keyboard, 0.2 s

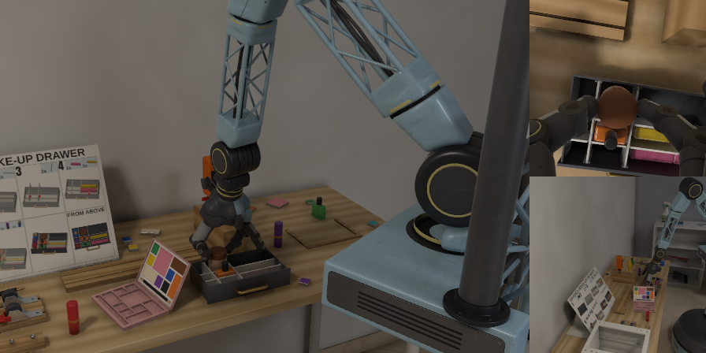R -90 699 1328, -15 95 28, 83 -3 55, 39, tips 0 -33 175, 30 98 175, 0 30 178, -30 103 173. Base. Camera 782, 1 36 93, 100 -3 0

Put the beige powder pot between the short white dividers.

> a1 f11 x15
